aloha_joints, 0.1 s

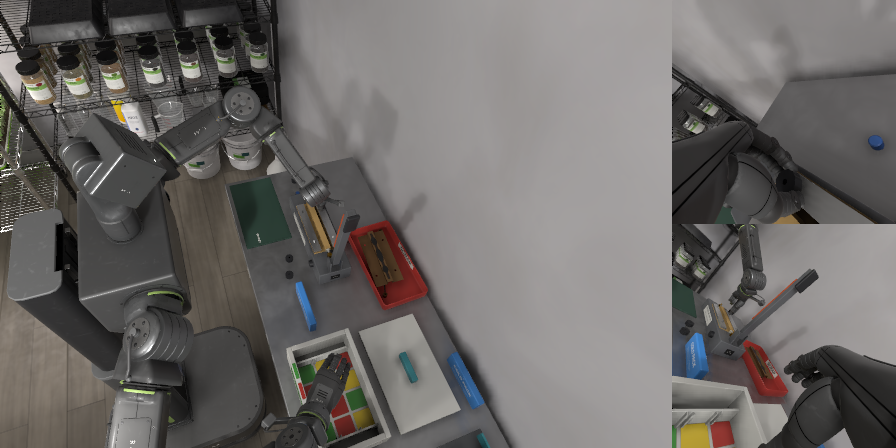R joints 119 119 -121 125 124 -47 -56, 365 -340 1041, 31 33 -89, 61 65 45, 81, tips 13 -11 103, 18 89 104, 3 89 105, -11 90 102, -24 88 86. L joints 107 25 -134 96 73 -77 136, 553 208 936, 0 0 -100, -46 -89 0, 16, tips 13 -24 104, 20 -52 105, 6 -54 105, -9 -36 47, -18 -35 43. Torso joints 758. Base. Camera 232 -575 1978, 26 54 -80, 93 -35 7
[1.865, 0.436, -2.335, 1.671, 1.279, -1.347, 2.375, 0.20, 0.013, -0.024, 0.104, 0.020, -0.052, 0.105, 0.006, -0.054, 0.105, -0.009, -0.036, 0.047, -0.018, -0.035, 0.043, 2.085, 2.073, -2.115, 2.187, 2.163, -0.820, -0.971, 1.00, 0.013, -0.011, 0.103, 0.018, 0.089, 0.104, 0.003, 0.089, 0.105, -0.011, 0.090, 0.102, -0.024, 0.088, 0.086, 0.758, 0.000, 0.000, 0.000]

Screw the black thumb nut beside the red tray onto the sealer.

[1.866, 0.441, -2.341, 1.684, 1.258, -1.331, 2.360, 0.01, 0.014, -0.040, 0.099, 0.019, -0.045, 0.103, 0.005, -0.046, 0.102, -0.009, -0.035, 0.047, -0.018, -0.035, 0.043, 2.085, 2.072, -2.115, 2.187, 2.163, -0.820, -0.971, 1.00, 0.013, -0.010, 0.104, 0.018, 0.089, 0.104, 0.003, 0.089, 0.105, -0.011, 0.090, 0.102, -0.023, 0.088, 0.086, 0.758, 0.000, 0.000, 0.000]
